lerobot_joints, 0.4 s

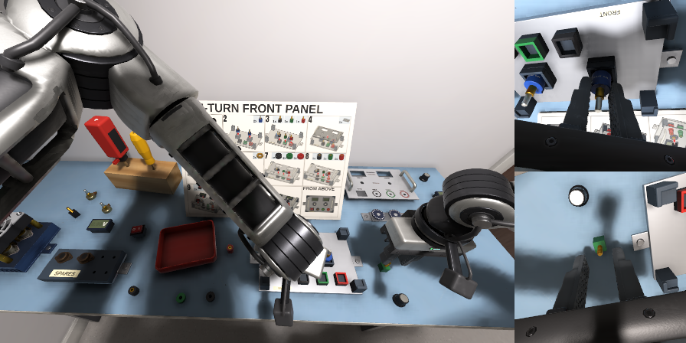R joints 94 80 -116 138 -107 75 64, 275 -284 61, 1 0 -100, 7 100 0, 28. L joints 105 -8 -122 119 -117 59 -66, 290 -70 52, 32 -15 -93, 41 91 -1, 20. Torso joints 451. Base. Head 0 46. Camera 121 0 476, 70 0 -72, 0 -100 0
{"right_j1.pos": 94.1, "right_j2.pos": 80.5, "right_j3.pos": -116.3, "right_j4.pos": 138.1, "right_j5.pos": -107.0, "right_j6.pos": 74.8, "right_j7.pos": 63.5, "right_grip.pos": 25, "left_j1.pos": 105.4, "left_j2.pos": -8.4, "left_j3.pos": -122.2, "left_j4.pos": 119.3, "left_j5.pos": -117.2, "left_j6.pos": 58.7, "left_j7.pos": -66.0, "left_grip.pos": 18, "t1.pos": 451.2, "forward.pos": 0.0, "left.pos": 0.0, "turn_left.pos": 0.0, "pan.pos": 0.1, "tilt.pos": 45.7}

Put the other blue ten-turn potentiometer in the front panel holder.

{"right_j1.pos": 94.1, "right_j2.pos": 80.5, "right_j3.pos": -116.3, "right_j4.pos": 138.1, "right_j5.pos": -107.0, "right_j6.pos": 74.8, "right_j7.pos": 63.6, "right_grip.pos": 25, "left_j1.pos": 104.1, "left_j2.pos": -8.8, "left_j3.pos": -123.4, "left_j4.pos": 118.7, "left_j5.pos": -118.8, "left_j6.pos": 58.5, "left_j7.pos": -65.4, "left_grip.pos": 0, "t1.pos": 451.2, "forward.pos": 0.0, "left.pos": 0.0, "turn_left.pos": 0.0, "pan.pos": 0.1, "tilt.pos": 45.7}
